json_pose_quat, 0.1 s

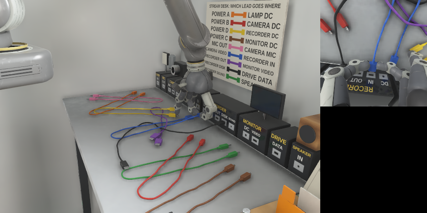R 606 -217 896, 13 -3 -99, 18 98 -1, 15, tips 0 -22 157, 30 101 174, 0 17 160, -30 95 176. Base. Camera -112 -824 1267, 62 71 -34, 75 -66 0
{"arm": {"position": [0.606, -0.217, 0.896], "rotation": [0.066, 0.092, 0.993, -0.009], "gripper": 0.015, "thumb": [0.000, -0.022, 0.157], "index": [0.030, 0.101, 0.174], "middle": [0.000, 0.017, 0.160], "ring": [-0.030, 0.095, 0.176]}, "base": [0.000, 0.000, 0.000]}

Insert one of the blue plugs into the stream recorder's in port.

{"arm": {"position": [0.612, -0.219, 0.892], "rotation": [0.068, 0.093, 0.993, -0.011], "gripper": 0.000, "thumb": [0.000, -0.011, 0.152], "index": [0.030, 0.098, 0.175], "middle": [0.000, 0.000, 0.150]}}
